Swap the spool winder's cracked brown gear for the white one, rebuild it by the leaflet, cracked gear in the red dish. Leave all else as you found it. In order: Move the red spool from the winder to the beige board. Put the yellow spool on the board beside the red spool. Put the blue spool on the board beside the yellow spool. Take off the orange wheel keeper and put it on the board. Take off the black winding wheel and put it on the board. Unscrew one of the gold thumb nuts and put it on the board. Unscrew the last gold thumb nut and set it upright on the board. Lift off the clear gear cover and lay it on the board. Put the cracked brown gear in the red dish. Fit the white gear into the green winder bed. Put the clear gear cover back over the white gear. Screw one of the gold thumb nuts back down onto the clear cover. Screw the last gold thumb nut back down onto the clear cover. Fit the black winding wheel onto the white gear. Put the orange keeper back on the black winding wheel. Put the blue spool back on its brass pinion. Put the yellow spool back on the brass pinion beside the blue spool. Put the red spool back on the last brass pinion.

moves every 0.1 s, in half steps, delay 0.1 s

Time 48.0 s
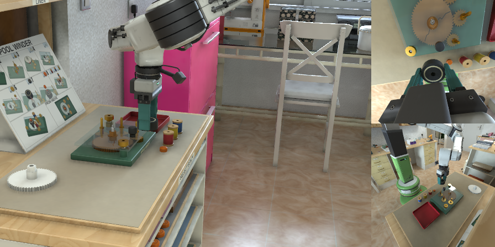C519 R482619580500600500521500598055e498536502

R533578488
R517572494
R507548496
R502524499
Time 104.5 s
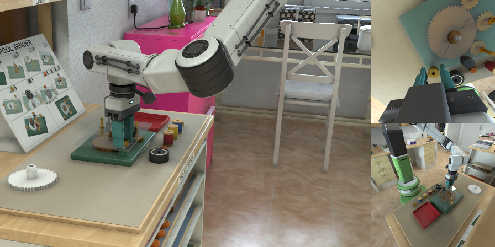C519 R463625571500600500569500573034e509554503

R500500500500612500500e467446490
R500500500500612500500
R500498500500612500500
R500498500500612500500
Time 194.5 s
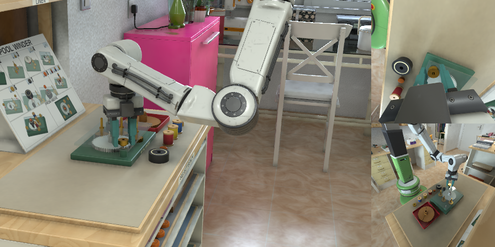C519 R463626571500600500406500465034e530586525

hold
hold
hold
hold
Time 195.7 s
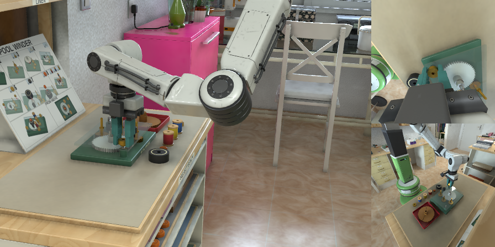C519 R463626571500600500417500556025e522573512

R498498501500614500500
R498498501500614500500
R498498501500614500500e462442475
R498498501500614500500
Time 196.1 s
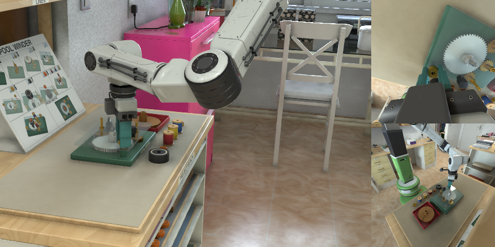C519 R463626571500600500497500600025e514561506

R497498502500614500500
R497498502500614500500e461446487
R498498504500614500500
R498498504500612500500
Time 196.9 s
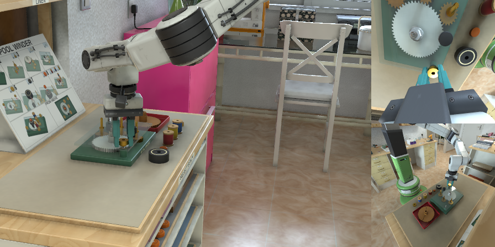C519 R463626570500600499600500503025e500540502

R499498506502614499500
R499498506502614499500
R500498504502614499500
R500498504502614499500e471460514
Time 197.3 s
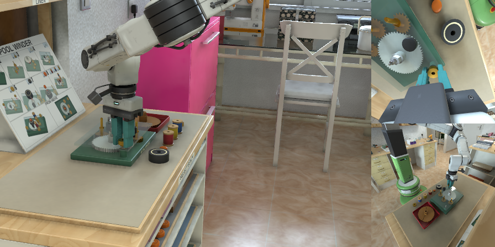C519 R463626571500600500561500421025e495531503

R500498504502614499500
R500498504502614499500
R500498504502614499500
R500498504502606499510e479472516
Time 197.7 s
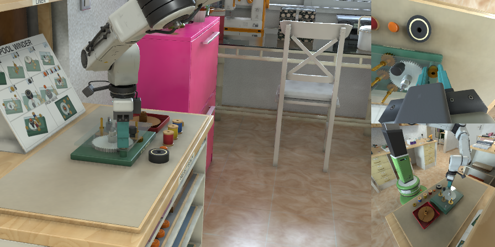C519 R463626571500600500492500400025e490524506

R502498503500566500509
R502498503500524500500
hold
hold
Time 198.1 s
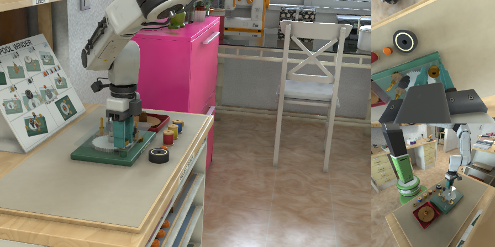C519 R463626571500600500463500407035e488521507

R499500498
hold
R500500500
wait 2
R500500500500454500500
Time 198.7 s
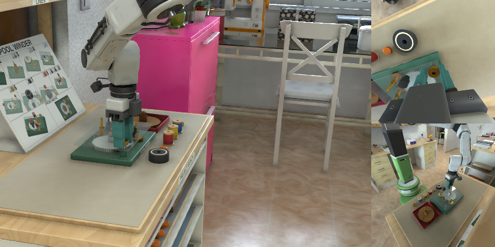C519 R463626571500600500463500407034e488521507

R500500500500406500500
R500498500500388500500e518528488
R502498499500388500500
R500500500500388500500
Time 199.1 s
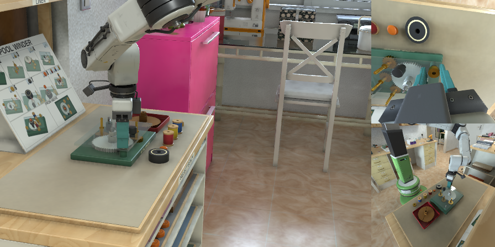C519 R463626571500600500527500404034e492527504

R500500500500388500500
R500500500500388500500e520534494
R500500500500388500500
R501500502500388500500
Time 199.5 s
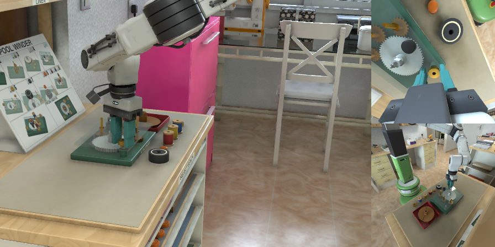C519 R463626571500600500589500455034e497535503

R501498502499388498500
R500498500499386498500
R500500500498386501500e526540500
R502500499498388501500
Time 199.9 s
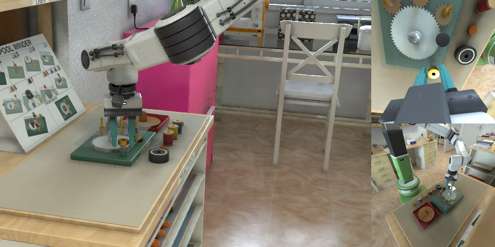C519 R463626571500600500593500537034e503545502

R502500499500388500500
R500500500500388500500
R500500500500388500500e529548512
R500500500500388500500
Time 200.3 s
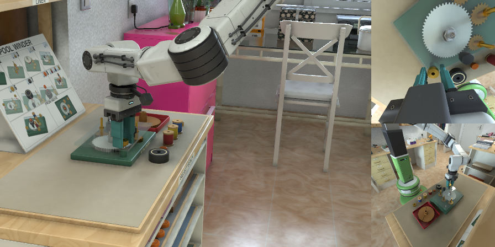C519 R463626571500600500535500594034e510556504

R500500500500388500500
R501500502499388498500e531552523
R500500500499388498500
R500500500500388500500
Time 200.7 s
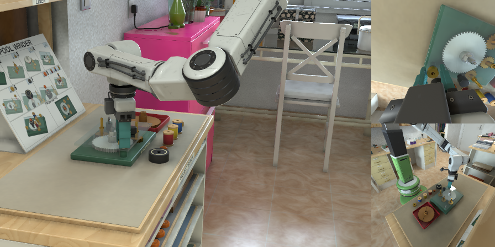C519 R463626571501600500445500583034e517567508

R501500502498388501500e536552534
R501498502498388501500
R500498500500388500500e533550543
R500500500500386500500
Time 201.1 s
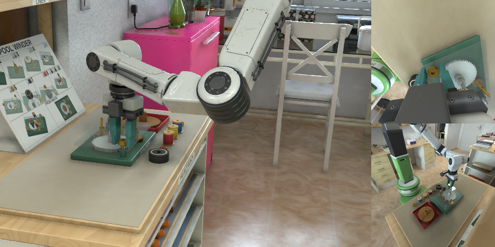C519 R463626571500600500403500525034e525578517

R500500500499394498500
R500500500499434498500e518526531
hold
R500500500498498501500
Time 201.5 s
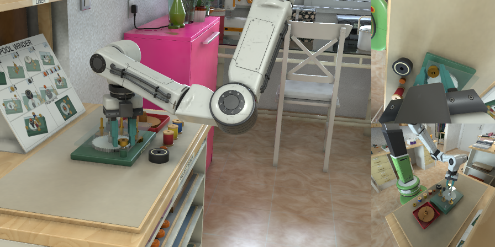C519 R463626571501600500406501465034e529585524

R501500502498500501466
hold
hold
hold
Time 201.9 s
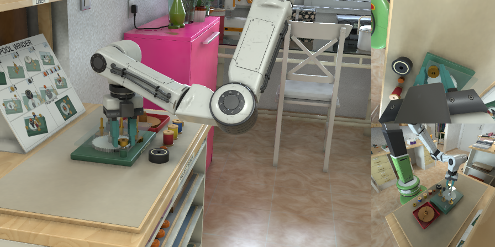C519 R463626571500600500407500464034e529585524

hold
hold
R502498499500508500500
R500498500500548500500
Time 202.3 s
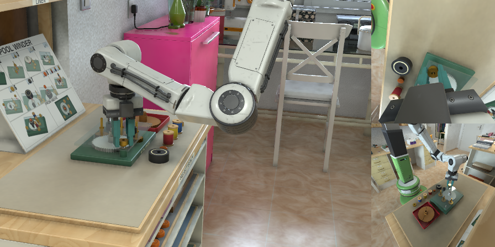C519 R463626571500600500406500467025e529584524

R500498500500590500500e472460454
R500498500500608500500
R500498500502612499500e465446449
R500498500502612499500
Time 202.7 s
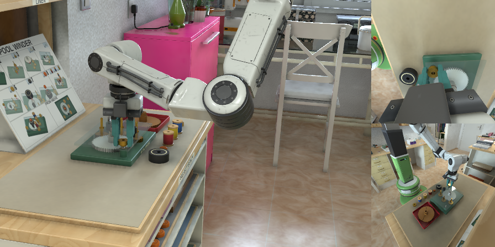C519 R463626571500600500404500528025e523575514

R500498500500612500500
R498498501500614500500e461442466
R498498501500614500500
R498498501500614500500
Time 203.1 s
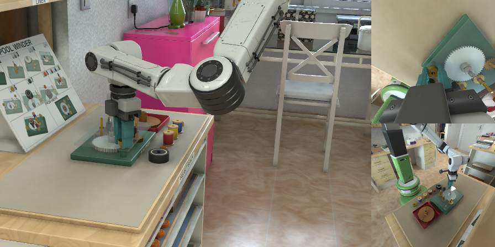C519 R463626571500600500467500594025e515563507

R497498502502612499500e463444479
R497498502502612499500
R497498502501614502500
R497498502501614502500e466448491
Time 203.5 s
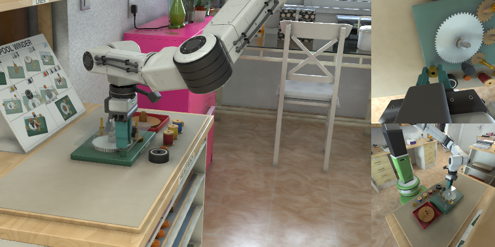C519 R464626571500600500538500592025e508552503

R498498504503612501500
R498498504503612501500
R499498506503614501500e466452503
R499498506502614499500
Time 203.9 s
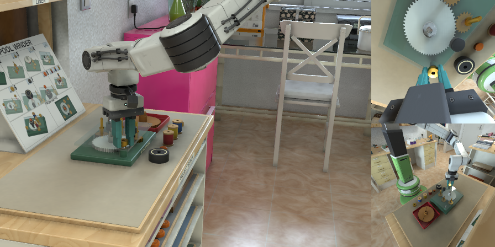C519 R463626570500600499594500534025e501541502

R499498506502614499500
R499498506502614499500
R499498506502614499500e472460509
R500498504502612499500
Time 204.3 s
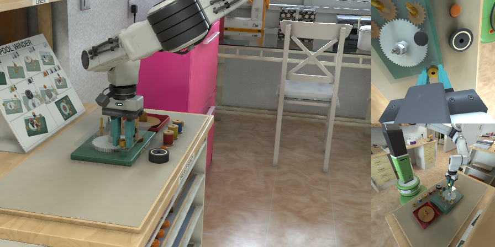C519 R463626570500600500582500443025e495533503

R502498506502612499500
R502498506502614499500e475464514
R502498506502614499500
R502498503502612499500
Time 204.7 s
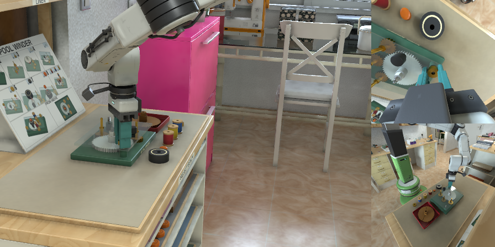C519 R463626571500600500513500401025e490525505

R502498503500604500510
R502498503500566500509e486482511
R502498503501526497500
hold
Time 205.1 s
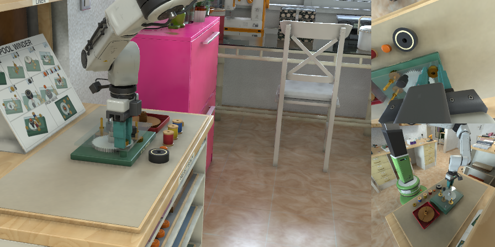C519 R463626571500600500464500407025e488521507

hold
R500500500500498500500
hold
hold
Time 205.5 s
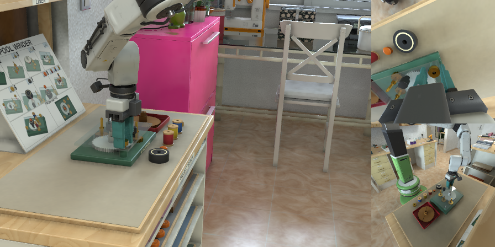C519 R463626571500600500463500407034e488521507

hold
R500498500500456500500
R500498500500412500500
R502500499500396500500e517526489
R500500500500396500500
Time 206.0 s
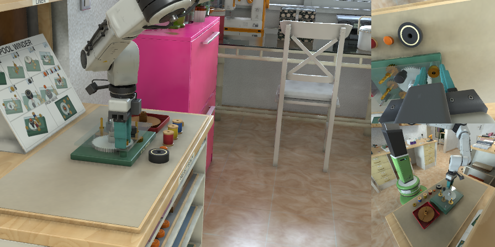C519 R463626571500600500504500400034e490525505

R500500500500394500500
R500498500498394501500
R501500502498394501500
R501500502500396500500e518532495
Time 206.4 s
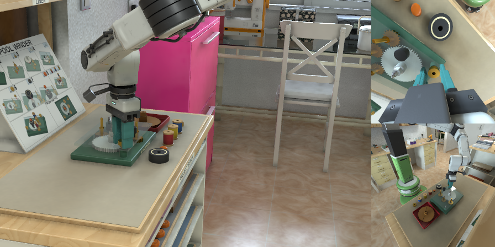C519 R463626571500600500573500432034e495533503

R500500500500396500500
R500498500500394500500
R503500501500394500500
R500500500500394500500e523538499
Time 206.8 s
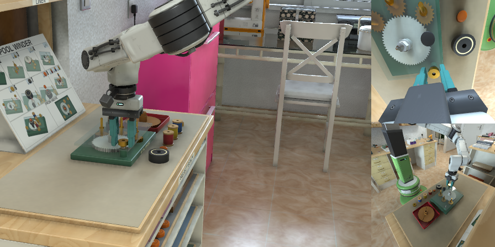C519 R463626571500600500599500513034e500541502

R500500500499394498500
R500500500499396498500
R500500500500396500500
R500498500500394500500
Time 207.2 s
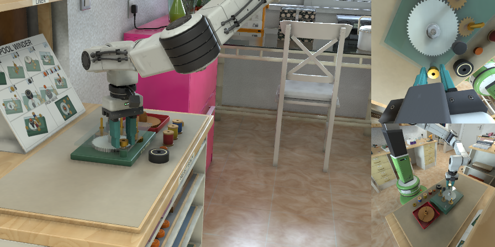C519 R463626571500600500561500579034e506550503

R502498499500394500500e527542509
R502500499498394501500
R500500500497396499500
R500500500500396500500
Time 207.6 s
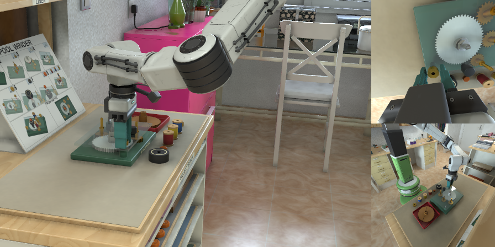C519 R463626571500600500487500599034e513560505

R500500500500394500500e533548521
R500500500500394500500
R501500502500396500500
R501500502500402500500
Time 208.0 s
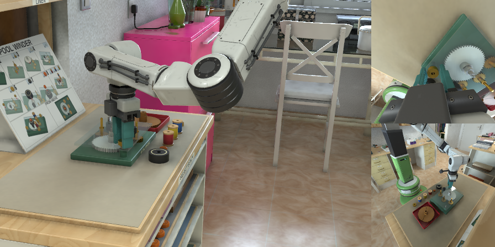C519 R463626571500600500427500568034e520571511

R500500500498438501500e516526521
R500500500497478499500
hold
R500500500500500500466
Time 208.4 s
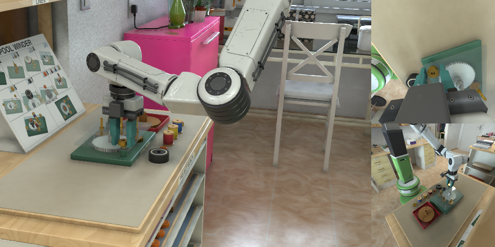C519 R463626571500600500407500536034e522574514

hold
hold
hold
hold
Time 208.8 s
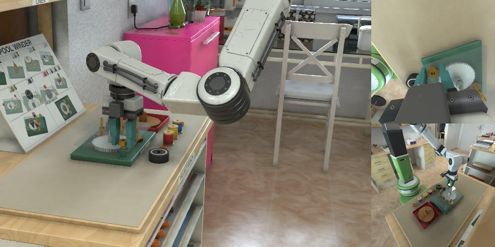C519 R463626571500600500407500536026e522574513

hold
R500498500500508500500
R500498500500546500500
R498500501501588502500
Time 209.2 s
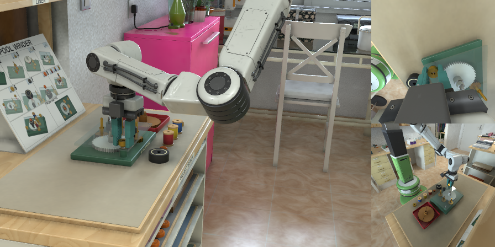C519 R463626571500600500413500549025e521573512

R498500501501608502500e464444466
R498500501500612500500
R498498501500612500500
R498498501502612499500
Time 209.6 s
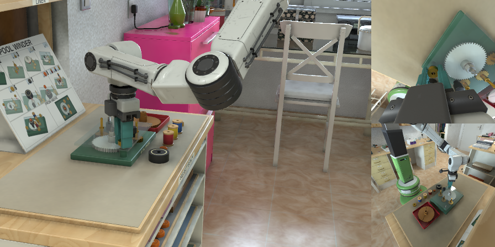C519 R463626571500600500466500594025e514561506

R498498501502612499500e463446483
R497498502502612499500
R498498504501612502500
R498498504501612502500e465448494
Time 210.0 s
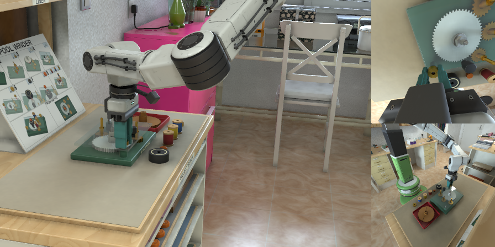C519 R463626571500600500555500584025e507550503

R498498504503612501500
R498498504503614501500
R498498504503614501500
R499498506502612499500e469454503
